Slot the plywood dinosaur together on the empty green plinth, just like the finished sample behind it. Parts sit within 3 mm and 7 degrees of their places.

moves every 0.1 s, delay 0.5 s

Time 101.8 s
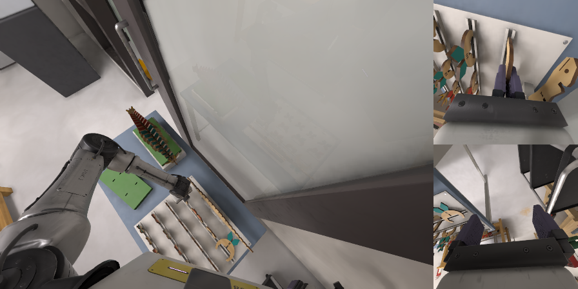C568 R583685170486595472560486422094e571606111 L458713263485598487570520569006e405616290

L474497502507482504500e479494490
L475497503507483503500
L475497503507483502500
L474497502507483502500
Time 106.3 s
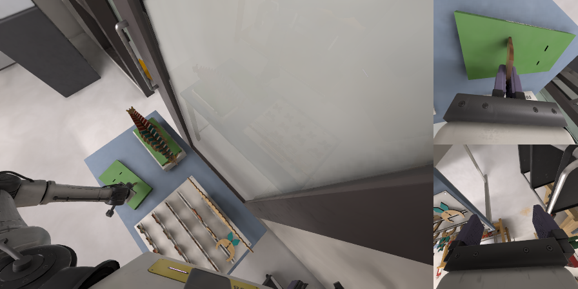C568 R583685170486595472560486422094e572605111 L386713270477596515421472555006e359595256

L498503501495500494500
L498504501496499494500
L498505501496499495500e503498508
L498506502497500496500
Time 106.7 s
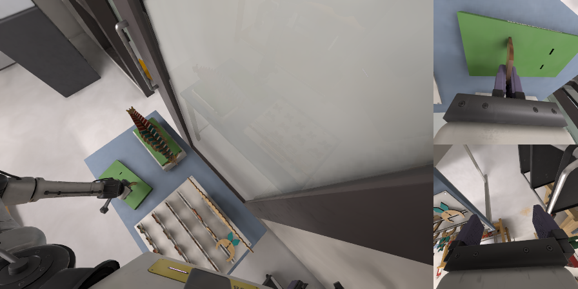C568 R583685170486595472560486422094e572606111 L384712271488599508419485557006e358592256

L499506502498500497500
L499505501
hold
hold
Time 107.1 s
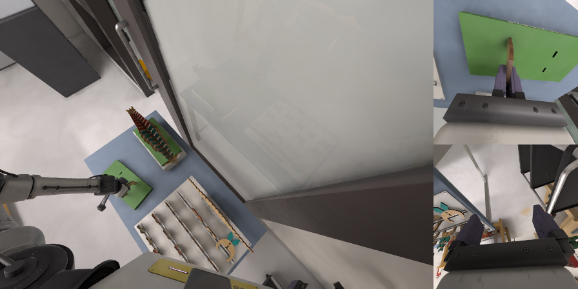C568 R583685170486595472560486422094e572606111 L382713272497600502418496557006e359591258

L500502500501500501512
hold
hold
L500502500500500500500
